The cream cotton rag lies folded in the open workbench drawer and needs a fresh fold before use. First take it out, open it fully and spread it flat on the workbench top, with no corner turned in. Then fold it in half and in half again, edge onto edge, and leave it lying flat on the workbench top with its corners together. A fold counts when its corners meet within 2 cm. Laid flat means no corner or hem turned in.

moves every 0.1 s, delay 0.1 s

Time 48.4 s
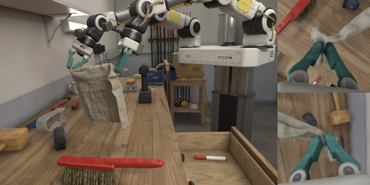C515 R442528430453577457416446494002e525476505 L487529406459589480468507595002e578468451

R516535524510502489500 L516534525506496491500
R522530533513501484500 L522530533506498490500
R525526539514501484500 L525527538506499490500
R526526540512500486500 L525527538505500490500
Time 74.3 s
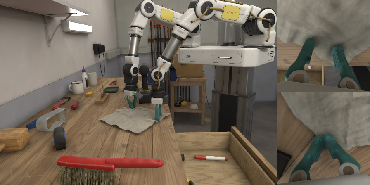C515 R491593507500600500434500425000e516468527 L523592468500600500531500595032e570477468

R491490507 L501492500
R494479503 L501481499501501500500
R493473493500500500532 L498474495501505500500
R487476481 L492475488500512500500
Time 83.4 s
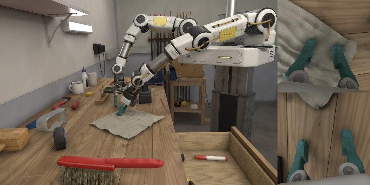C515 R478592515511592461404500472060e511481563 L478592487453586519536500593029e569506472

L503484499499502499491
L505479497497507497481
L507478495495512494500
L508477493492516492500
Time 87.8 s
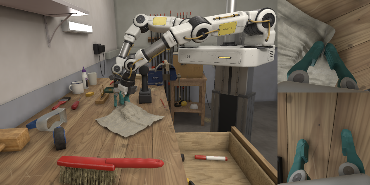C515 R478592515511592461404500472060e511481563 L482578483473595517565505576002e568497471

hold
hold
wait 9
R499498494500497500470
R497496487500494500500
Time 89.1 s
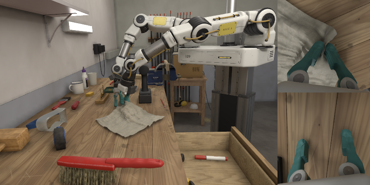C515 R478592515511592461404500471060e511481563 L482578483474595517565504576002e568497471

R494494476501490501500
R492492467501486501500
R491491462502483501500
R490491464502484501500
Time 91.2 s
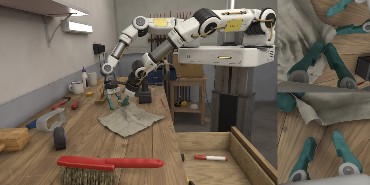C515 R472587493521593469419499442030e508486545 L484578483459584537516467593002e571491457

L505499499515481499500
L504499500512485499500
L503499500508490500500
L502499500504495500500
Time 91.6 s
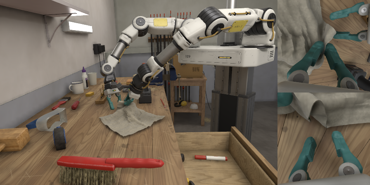C515 R472587493521593469419499442030e508486545 L485578483449576541492448585002e574492450

hold
hold
hold
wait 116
R506498498501497500488
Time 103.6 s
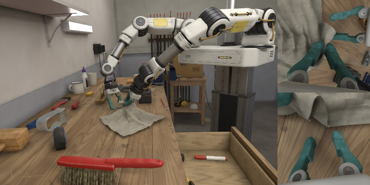C515 R472587493521593469419499442030e508486545 L486578483447574542488445583002e575492449

R510498495502494501500
R513498492502493501500
R514498490502493501500
R512498490
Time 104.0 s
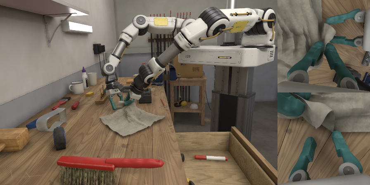C515 R476587491523594473423500436024e508485543 L486578483447574542488445583002e575492449

R510498489
R509498490
R508499491
R506499495
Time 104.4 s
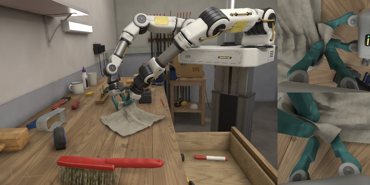C515 R480587487523594474425500434018e509483540 L486578483448574542488445583002e575492449

R503499498
hold
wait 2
R502498499500499500482
R503498498
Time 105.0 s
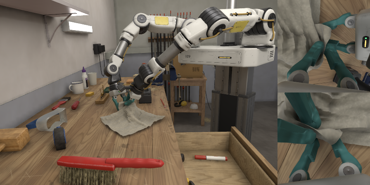C515 R480587486523594474425500434018e509483539 L486578483447574542488445583002e575492449

hold
hold
hold
R501499501500501500500
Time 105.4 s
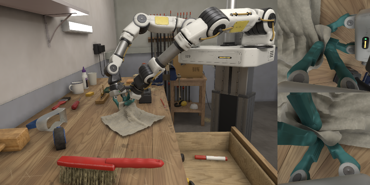C515 R481587486523594475425500433001e509483539 L486578483447574542488445583002e575492449

R501499503499504500500 L501500500497502501500
R502499506498508500500 L500501500493505503500
R502498509498513499500 L498501500488509505500
R502498511497517498500 L497502500485511505500
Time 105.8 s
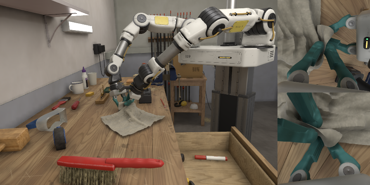C515 R481587487522593472422500438001e509482541 L485578483448575540492449585002e574492450

R503499512497518498500 L496503500483512505500
R504500511497517499500 L496504501483512506500
R505500509497516499500 L496504500483512506500
R505501508497515499500 L497505500484512505500
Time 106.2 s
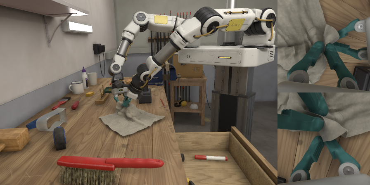C515 R481587492517592464409500458001e509480547 L483580483449580531510469595002e571490456

R505500506497512499500 L498504500487510504500
R504500505498508500500 L499502500490507503500
R503499502499504500500 L500500499494504502500
hold
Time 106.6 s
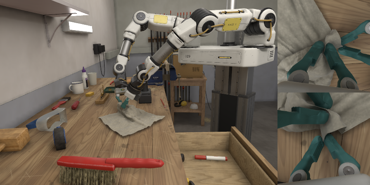C515 R482587494511590458403500475001e510479552 L482582483449583523525488596002e570490462

hold
R501499501500500500500
hold
L501499500500499500524
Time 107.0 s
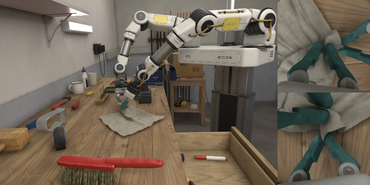C515 R482587494510590457403500476001e510479553 L481582483449583522527491596002e569490463

L501501501
L502501501
R502498500 L503498499
R502496502 L504493498500500500520
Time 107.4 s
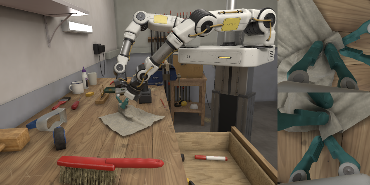C515 R482587495510590457403500476001e510479553 L481583484448583522526491596012e569491463

R502494507501500500500 L505488495
R503494512 L507483487499501500500
R504495515501500501500 L508478476496502500500
R505497515502500501500 L507482464491505500500
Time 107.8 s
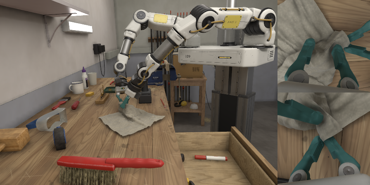C515 R482586497510590458403500476001e510477554 L483579481448583521526491596032e570486461

R505499515 L503493454486508499500
R505502515 L500502446482509499500
R504505514502500500500 L498505445481509499500
R502508512 L498505445481510500500
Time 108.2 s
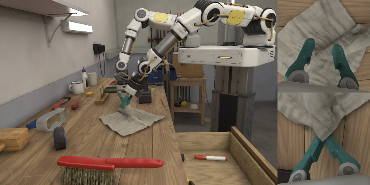C515 R484586504509591459403500477001e511475558 L485575464451587511535508593032e572482457

R499509509502500500500 L498506445480510500500
R497509507502500501500 L498505446481509500500
R496509505503500501500 L499504450482508500500
R498507504 L499503459485507500500
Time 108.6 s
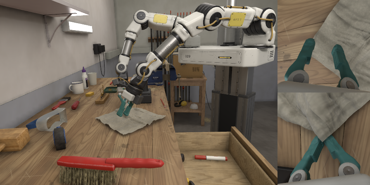C515 R483590508509592462403500476001e511477558 L484578441453588494548531582032e573487454

R499503502 L500502470489505500500
L501501483493503500500
L501499493
L501498499
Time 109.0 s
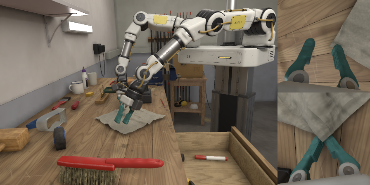C515 R482592509509593464403500476001e510479558 L484579428454587484555543572032e573492452

hold
hold
R504496502501500497500
R506493504501499494500
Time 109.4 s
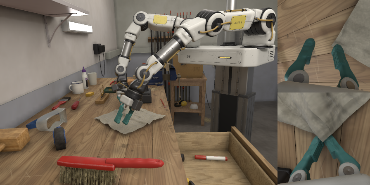C515 R482592509509593464403500476001e510478557 L484579428453587483555543571032e573492453

R507490506502498491500
R508490508503498490500
R509493509504498489500
R510497510504497489500
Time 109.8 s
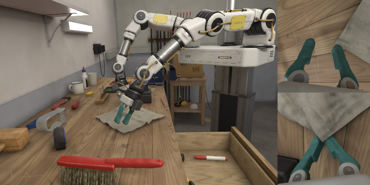C515 R484588512522592468404514475001e510477557 L484579428453587483555543571032e573492453

R510500509504497491500
R510503509505498492500
R509504508505499493500
R508504506504499495500
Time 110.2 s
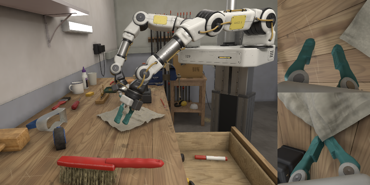C515 R488589516534591475408527473001e510479555 L484579428453587483555543571032e573492453

R506502504502499497500
hold
hold
hold
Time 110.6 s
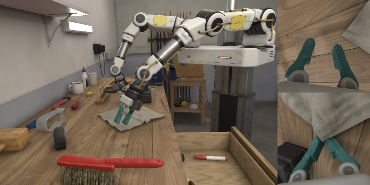C515 R489590517538590478409532473001e509480554 L484579428453587483555543571032e573492453

R499495495499502503500
R497490490498506506500
R495484484496510510500
R493479479494514514500
R491476475494517515500
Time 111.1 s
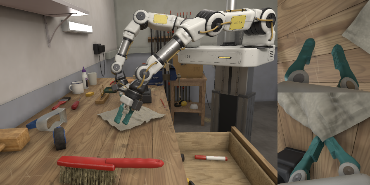C515 R488587513529592472405524479001e510476555 L484579428453587483555543571032e573492453

R491476473494519514500
R491478471495521512500
R492480471496523509500
R493482470496524506500
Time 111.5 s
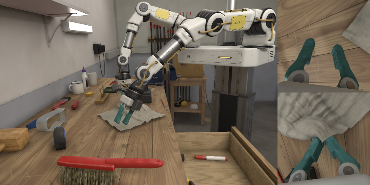C515 R484578502502592460400504504001e514465555 L484579428453587483555543571032e573492453

R494484471496524504500
R495485472497524502500
R496486474497523501500
R497490479498518501500
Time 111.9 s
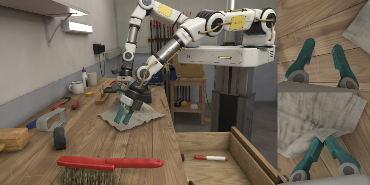C515 R481572490482589459407499538001e517459545 L484579428453587483555543571032e573492453

R498493485498512501500
R499495493499506501500
hold
hold
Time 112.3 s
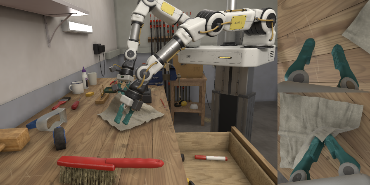C515 R480569484474588460416500555001e519456538 L484579427453587483555543571032e573492453

hold
hold
R502499499500501500500
R501500498499503498500
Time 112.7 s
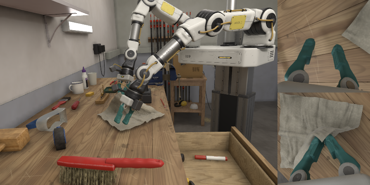C515 R480569484474588460416500555001e519456537 L484579428453587483555543571032e573492453

R501501496498507496500
R501503492496513493500
R501505489495518491500
R501506487494521489500
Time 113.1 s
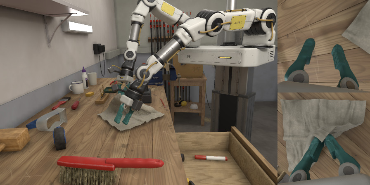C515 R480570481475589461425508566001e519457536 L484579428453587483555543571032e573492453

R501506485493522488500
R501507486493523488500
R500508486494523488500
R501509486494523487500
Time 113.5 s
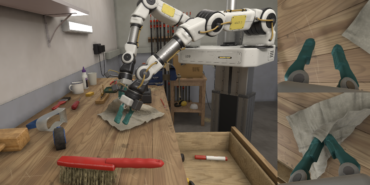C515 R480573476478589461452526584001e518460530 L484579428453587483555543571032e573492453

R501510486494523487500
R501511487494523487500
R500512488495523487500
R501512488495522488500
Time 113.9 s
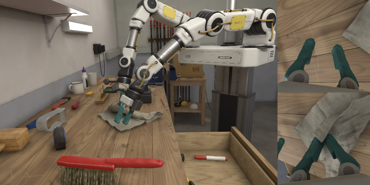C515 R480578470483590460488538592001e518465523 L484579428453587483555543571032e573492453

R501511489496520489500
R501508492497515491500
R502505495498510494500
R502502497
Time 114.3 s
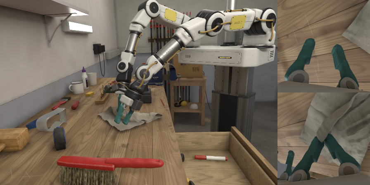C515 R480583466487591460517542589001e520470516 L484579427453587483555543571032e573492453

hold
R501499500500500500500
hold
hold
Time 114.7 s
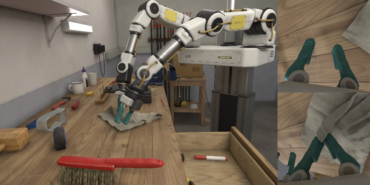C515 R480583465487591460520542589001e520470515 L484579428453587483555543571032e573492453

R502503500502500500500
R501506500506501499500
R501510499509501499500
R501511497512501499500
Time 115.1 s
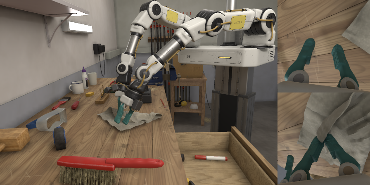C515 R479585465488593465521537591001e522472511 L484579428453587483555543571032e573492453

R502511498511501499500
R501507498508500499515
R501503500505500500500
R501500501502500500500
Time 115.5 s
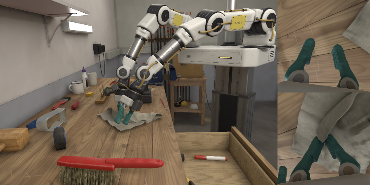C515 R479589464489597478522524595001e529477500 L484579427453587483555543571032e573492453

hold
hold
hold
hold
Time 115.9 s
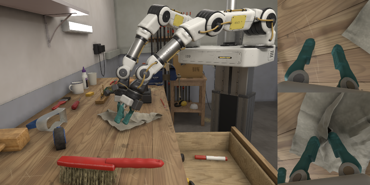C515 R480589465489597479522523595016e530478499 L484579427453587483555543571032e573492453

R501495500
R501490500
R502483501
R502478502502498500540
R502479505505494500540e512490492
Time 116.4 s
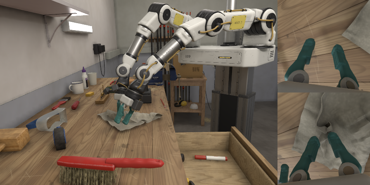C515 R480586465489597479522524595016e531475499 L484579427453587483555543571032e573492453

R502485509509489500540e513496490
R502492508509489500540
R502496507507491500540
R501498504504495500537
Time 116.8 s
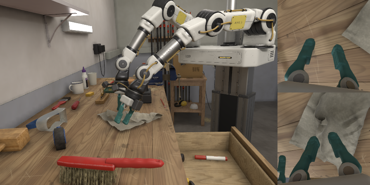C515 R480580467490599487510514598024e535472496 L484579427453587483555543571032e573492453

hold
R501499501
hold
hold
